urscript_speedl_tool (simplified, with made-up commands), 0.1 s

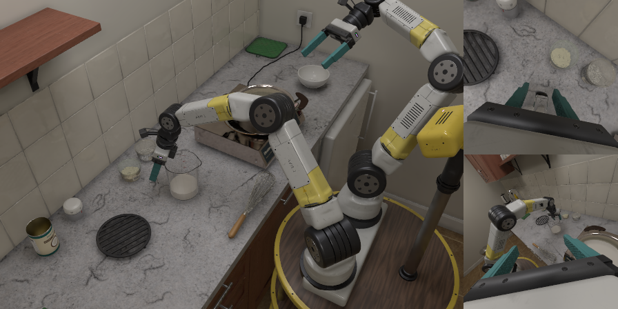R 262 731 1275, -74 53 -42, -40 16 90, 110. L -278 1116 1159, -33 94 4, 14 0 99, 58. Camera 1205, 0 67 74, 100 1 0

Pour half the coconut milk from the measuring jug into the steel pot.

right: speedl(in_tool([0.000, 0.000, 0.000, 0.00, 0.00, 0.00]), a=5)
right: rq_move(0)
left: speedl(in_tool([-0.003, 0.004, 0.007, 0.00, 0.00, 0.00]), a=5)
left: rq_move(121)
